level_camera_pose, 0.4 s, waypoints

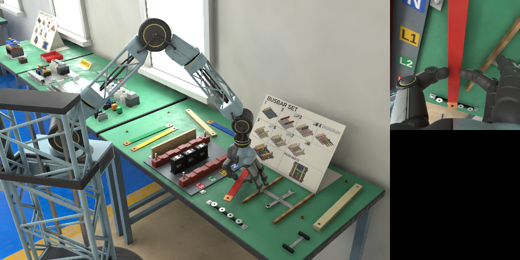R 152 1024 1368, -1 100 0, 89 1 -46, 21, tips 0 -24 159, 30 99 174, 0 21 161, -30 100 174. Base. Camera 1066, -2 49 87, 100 4 0
R538756592499600500589501454021t500500500i500500500m500500500r500500500 B500500500

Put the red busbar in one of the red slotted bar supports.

R526748589498600500599502488007t500517490i500497501m500474485r500495502
